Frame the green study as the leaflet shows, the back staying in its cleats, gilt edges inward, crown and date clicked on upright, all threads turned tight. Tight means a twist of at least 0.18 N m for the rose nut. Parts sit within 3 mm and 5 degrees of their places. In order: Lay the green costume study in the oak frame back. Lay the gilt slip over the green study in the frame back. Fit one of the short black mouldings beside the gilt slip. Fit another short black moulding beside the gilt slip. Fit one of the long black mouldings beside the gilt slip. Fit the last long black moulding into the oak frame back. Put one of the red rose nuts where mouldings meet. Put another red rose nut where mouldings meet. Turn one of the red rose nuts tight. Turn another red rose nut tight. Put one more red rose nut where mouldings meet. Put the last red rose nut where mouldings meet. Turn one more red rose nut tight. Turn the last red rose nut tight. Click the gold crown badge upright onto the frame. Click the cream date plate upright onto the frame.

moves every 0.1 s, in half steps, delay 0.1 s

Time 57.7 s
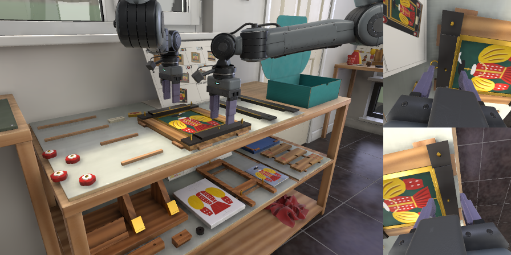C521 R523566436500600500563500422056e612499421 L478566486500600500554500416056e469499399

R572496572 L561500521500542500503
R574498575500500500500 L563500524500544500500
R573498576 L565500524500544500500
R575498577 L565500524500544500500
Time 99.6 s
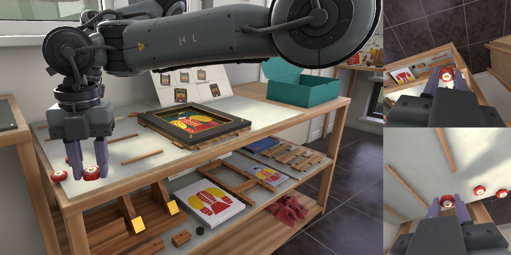C521 R420566422477597490541500409033e479481494 L455564352499600499402499480033e535499322

R555502565500512500500 L563502582500486498500
R553502563500512500500 L559502578500486498500
R553500565500514500500 L559502580500486500500
R554500567500514500500 L561504582500486500500e475502493
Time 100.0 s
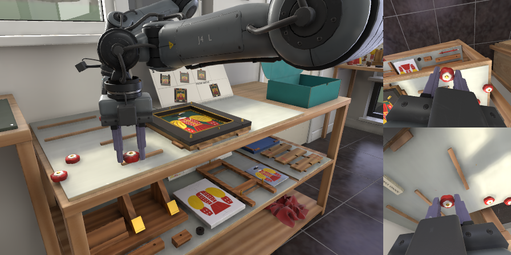C521 R432566436476597492532500405033e491477507 L469565370500600500405500470033e530499317

R556500567500514500500 L561504580500486498500e473504505
R555500565500512500500 L561502578502486498500e469508521
R554500567500512500500 L563500582502486500500e467508526
R554500567500514500500 L563502582500486500500e468506532
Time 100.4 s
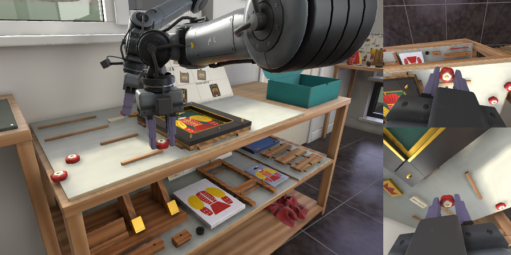C521 R444566451475597495522500402033e501468519 L483565388500600500409500459033e523500320

R553502563500514500500 L559502578500486500500e477504542
R549504558500512500500 L556504573500488498500e493504543
R544506552500510500500 L549506562500490498500
R530508536500506500500 L533508542502492500500
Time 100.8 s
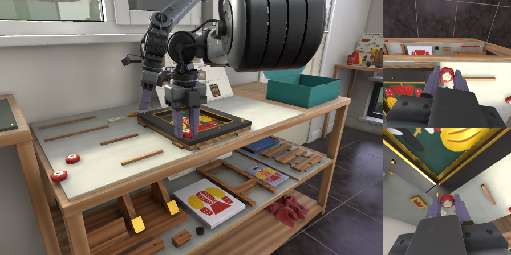C521 R456566465475597497512500401033e508458527 L496566404500600499413500450033e520501330

R516508520 L519508522
R505504505500502500500 L507506507
L500502502500500500500
hold
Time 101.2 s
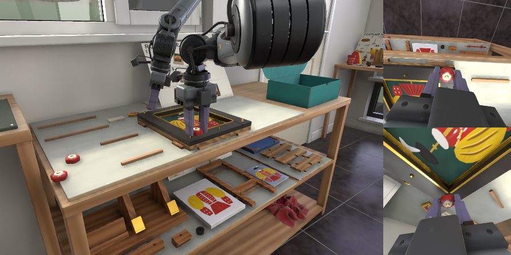C521 R459567468475597498510500400033e510457528 L500568409500600500415500448033e523501333

hold
R492502499 L495502505
R482504498 L489504511
R472506497 L486504518
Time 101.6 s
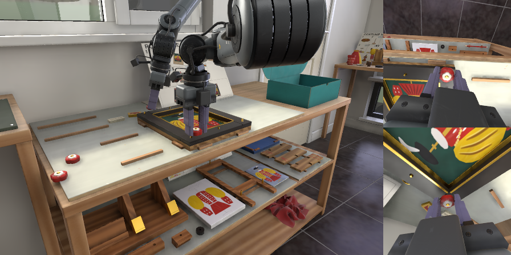C521 R458568468475597498510500400033e509458528 L499568410500600500415500448033e524501334

R470508496 L483506520
R480508498 L488506515
R492506501 L495506507
R496506500 L500506502
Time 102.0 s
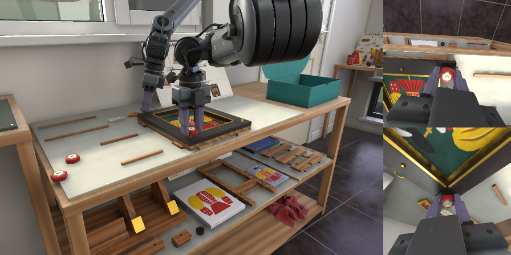C521 R453569468475597498510500400033e507460526 L496569413500600500415500448033e525500338

R498508500 L500508500
R500510500 L500508500
R502510500 L500508500
R500508500 L498508500
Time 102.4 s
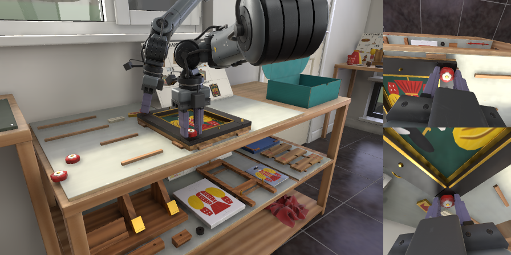C521 R453571468475597498510500400033e507462525 L496571414500600500415500448033e527500339

R500504500
L500502500
R500504500
hold
hold
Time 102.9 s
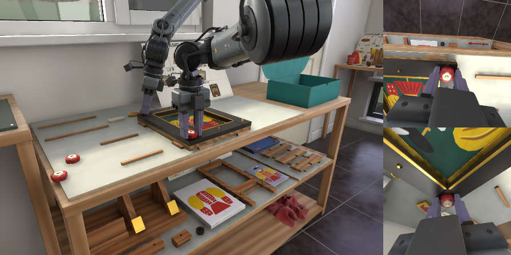C521 R453571468475597498510500400033e507462525 L496572414500600500415500448033e528500339

R500504500500500500513
hold
hold
hold
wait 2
